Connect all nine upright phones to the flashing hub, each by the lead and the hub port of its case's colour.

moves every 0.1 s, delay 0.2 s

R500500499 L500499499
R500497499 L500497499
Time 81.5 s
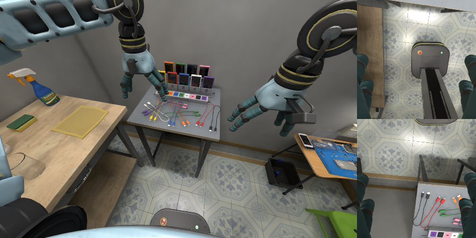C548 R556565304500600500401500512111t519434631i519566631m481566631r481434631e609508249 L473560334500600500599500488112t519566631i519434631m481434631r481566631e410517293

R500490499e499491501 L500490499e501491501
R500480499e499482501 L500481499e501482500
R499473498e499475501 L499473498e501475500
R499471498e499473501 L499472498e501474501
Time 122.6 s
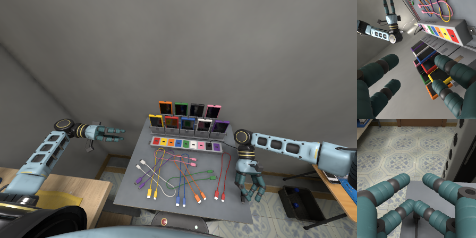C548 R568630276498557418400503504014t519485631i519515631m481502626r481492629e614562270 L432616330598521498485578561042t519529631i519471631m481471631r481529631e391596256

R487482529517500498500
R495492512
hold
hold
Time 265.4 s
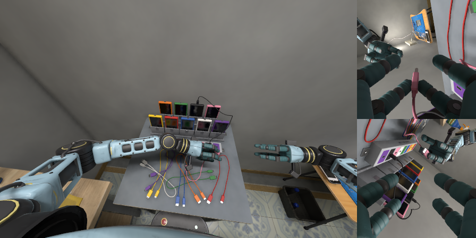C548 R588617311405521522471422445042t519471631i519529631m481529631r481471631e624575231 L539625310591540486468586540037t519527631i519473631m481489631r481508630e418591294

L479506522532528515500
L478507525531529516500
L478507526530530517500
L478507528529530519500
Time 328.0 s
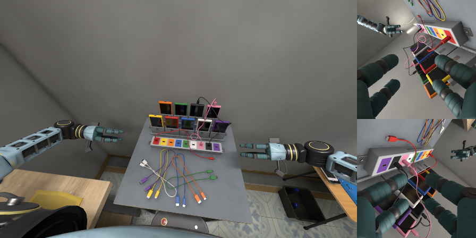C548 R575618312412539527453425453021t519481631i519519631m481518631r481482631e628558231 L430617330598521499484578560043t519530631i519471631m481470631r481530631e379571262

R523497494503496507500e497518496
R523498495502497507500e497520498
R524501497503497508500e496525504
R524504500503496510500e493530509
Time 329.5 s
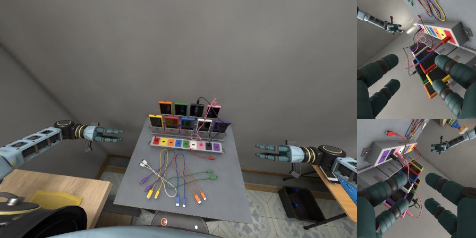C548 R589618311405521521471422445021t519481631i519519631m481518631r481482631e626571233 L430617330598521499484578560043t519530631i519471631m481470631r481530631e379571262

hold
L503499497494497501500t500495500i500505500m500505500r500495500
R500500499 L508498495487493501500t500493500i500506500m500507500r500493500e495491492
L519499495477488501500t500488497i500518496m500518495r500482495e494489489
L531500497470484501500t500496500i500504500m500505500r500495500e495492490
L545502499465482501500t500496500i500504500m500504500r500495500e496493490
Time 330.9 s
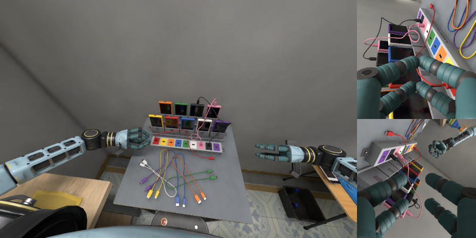C548 R589617311405521521471422445021t519481631i519519631m481518631r481482631e626571233 L469622328593529523479592467006t519513629i519491628m481490628r481510629e380578256

L564508492474483493500e515507539
L559507491477484493500
L552507491479486493500
L544507492481487493500
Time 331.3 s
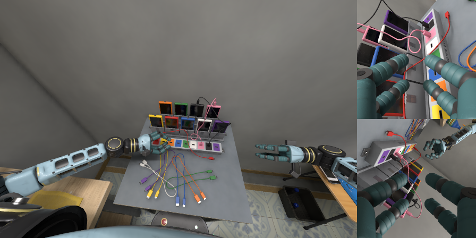C548 R589618311405521521471422445021t519481631i519519631m481518631r481482631e626571233 L492625326589531533496578437018t519517631i519483631m481483631r481517631e386583267

L543511492480486493500e532492552
L550515491476483492500e542510544
L557519489472480490500
L559521487469478488500
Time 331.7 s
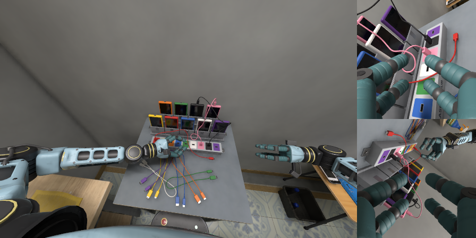C548 R589618311405521521471422445021t519481631i519519631m481518631r481482631e626571233 L508627324586531540515560421018t519517631i519483631m481482631r481517631e395580285

L555523487469477486500
L547525488469476484500
L536526491473477484500
L523526493480483488500
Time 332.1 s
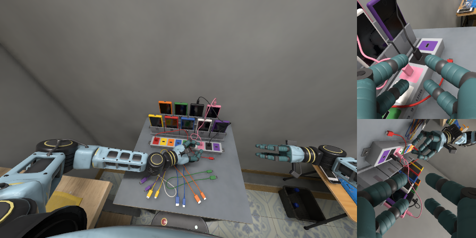C548 R589617311405521521471422445021t519481631i519519631m481518631r481482631e625570233 L527635320580535549542526413018t519517631i519483631m481482631r481517631e413593290

L513523496488489492500
hold
L501507499
hold
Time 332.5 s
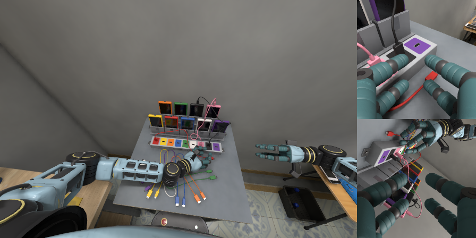C548 R588617311405521521471422445021t519481631i519519631m481518631r481482631e625570233 L535643319574536556560501420018t519517631i519483631m481482631r481517631e421602285

hold
L499499499
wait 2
L498499500
L497499500
hold
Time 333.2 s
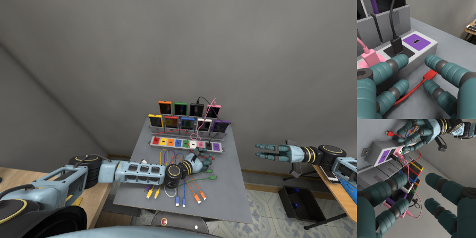C548 R588617311404521521471422445021t519481631i519519631m481518631r481482631e625570233 L536644319574536556561500420018t519517631i519483631m481482631r481517631e421603285

hold
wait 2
L500501499
L501503500
L503505500501500500500
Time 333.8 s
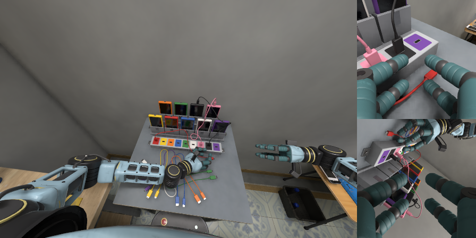C548 R588617311404521521471422445021t519481631i519519631m481518631r481482631e625570233 L535644319574536556561500420018t519517631i519483631m481482631r481517631e421603285

L502505500
L501505500
L499505499
L499505499
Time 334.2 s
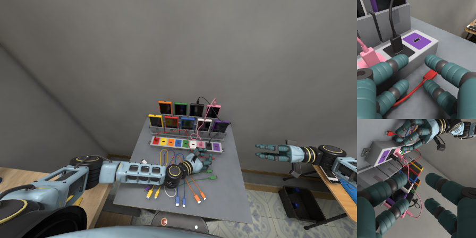C548 R588617311404521521471422445021t519481631i519519631m481518631r481482631e625570233 L536646319574536557561500421018t519517631i519483631m481482631r481517631e422604284

L499504499
L499503499
L499502499
hold
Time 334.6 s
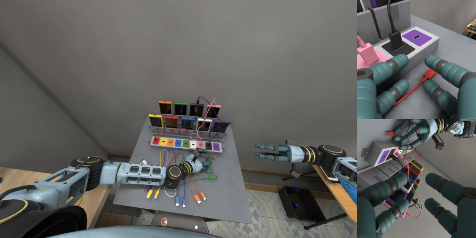C548 R588617311404521521471422445021t519481631i519519631m481518631r481482631e625570233 L536647319574536557561500420018t519517631i519483631m481482631r481517631e423604283

L499499499
hold
hold
hold
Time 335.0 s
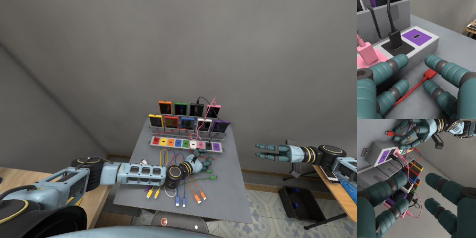C548 R589617311404521521471422445021t519481631i519519631m481518631r481482631e625570233 L536647319574536557561500421018t519517631i519483631m481482631r481517631e423604284

Lr500501500
hold
L499500498
L499499495
L498499491
L497499485
L497499481
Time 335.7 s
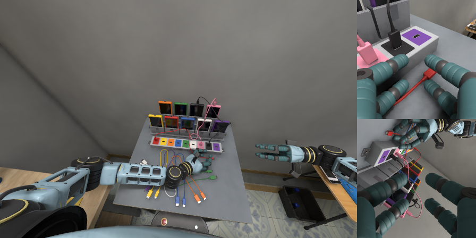C548 R588617311404521521471422445021t519481631i519519631m481518631r481482631e625570233 L536647318574536557561500420018t519517631i519483631m481482631r481518631e422604283

L498499479
L498500480
L499499483
L500498488
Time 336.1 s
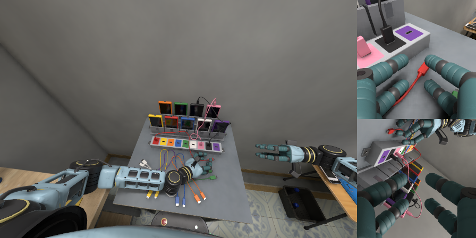C548 R589617311404521521471422445021t519481631i519519631m481518631r481482631e625570233 L536647312574536557561500420018t519517631i519483631m481482631r481518631e421606281

L502494495
L505491501
L507490505
L507492505
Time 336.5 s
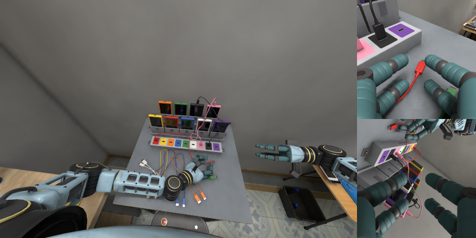C548 R589617311404521521471422445021t519481631i519519631m481518631r481482631e625570233 L536646309574536557561500421018t519517631i519483631m481482631r481518631e422606280

hold
hold
hold
hold
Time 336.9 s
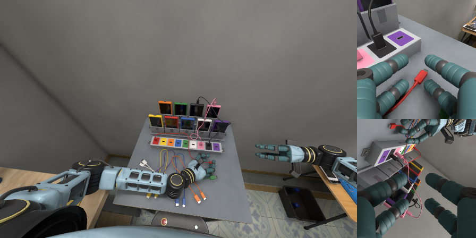C548 R588617311404521521471422445021t519481631i519519631m481518631r481482631e625570233 L538644311574536557561500420018t519517631i519483631m481482631r481518631e423606282

hold
L500500501500506499500
L502500502500512499500
L505500504500520499500
L507500505500525498500
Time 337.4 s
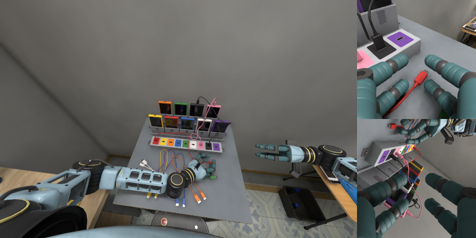C548 R588617311404521521471422445021t519481631i519519631m481518631r481482631e625570233 L539644311576536554558500419018t519517631i519483631m481482631r481518631e422605283

L506500505501524498500
L504500504500520499500
hold
L500499500500506500500
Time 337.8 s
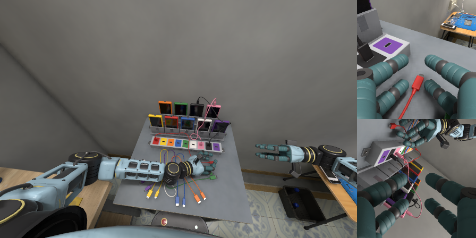C548 R588617311404521521471422445021t519481631i519519631m481518631r481482631e625570233 L541644312588534533536500407018t519517631i519483631m481482631r481518631e421599288

hold
hold
L499500500
hold
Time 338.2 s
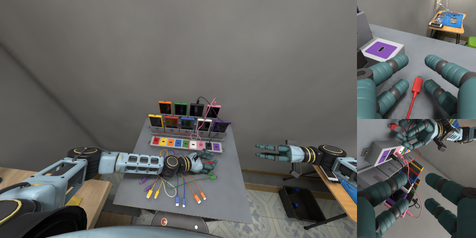C548 R588617311404521521471422445021t519481631i519519631m481518631r481482631e625570233 L542644312590534526528500404018t519517631i519483631m481482631r481518631e421598290

hold
L500500499
L502501499
L503503499500501500500
L502504499
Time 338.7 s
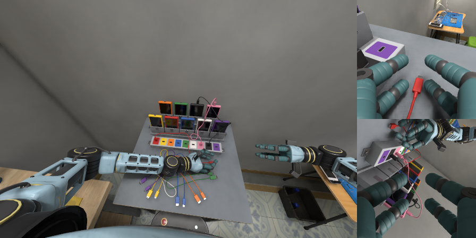C548 R589617311404521521471422445021t519481631i519519631m481518631r481482631e625570233 L542644312590534526528500404018t519517631i519483631m481482631r481518631e421598290

L501505500
L499505500
L499505500
L499504499
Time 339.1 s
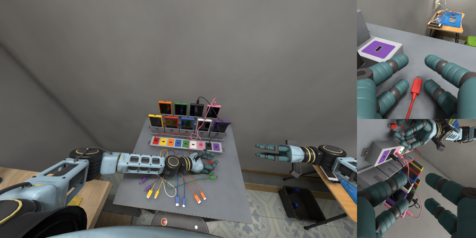C548 R588617311404521521471422445021t519481631i519519631m481518631r481482631e625570233 L543646312590534526527500404018t519517631i519483631m481482631r481518631e422599289

L499504499
L499503499
L499502499
L499499499
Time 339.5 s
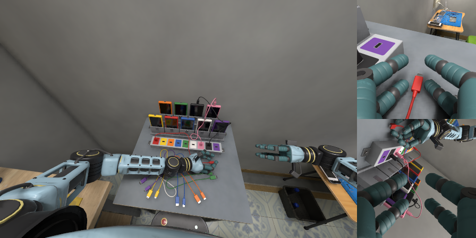C548 R589617311404521521471422445021t519481631i519519631m481518631r481482631e625570233 L543648313591534526527500404018t519517631i519483631m481482631r481518631e423600288

Lr500499500
hold
Lm500501500
hold
